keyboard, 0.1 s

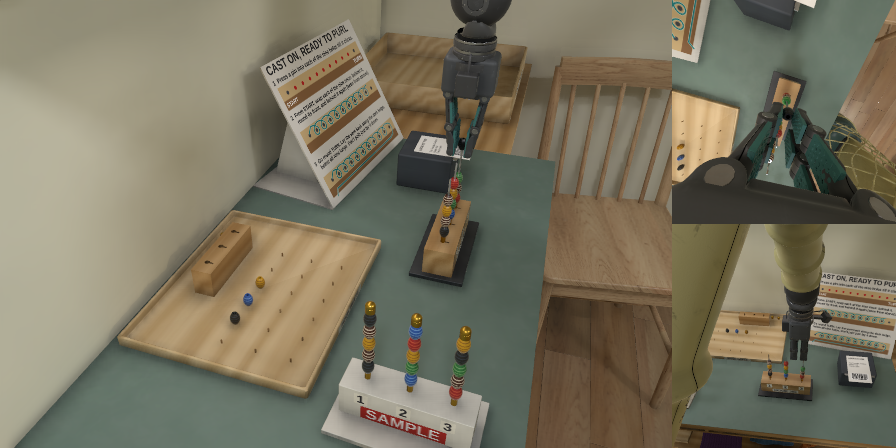R 207 445 884, 0 100 0, 94 0 -33, 15. Base. Camera 1443, 0 57 82, 100 0 0

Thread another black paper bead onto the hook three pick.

> x6
